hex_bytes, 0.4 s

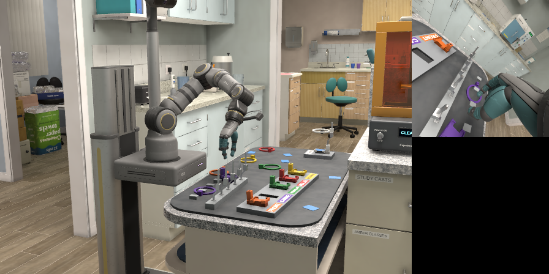R 73 361 1514, 1 100 -1, -63 0 -78, 16, tips 13 19 104, 13 59 106, 6 37 63. Base. Camera 481, 0 19 98, 100 1 0

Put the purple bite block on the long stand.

5DE66A9847FE7D9875CB9800800800800800800800800800800800800
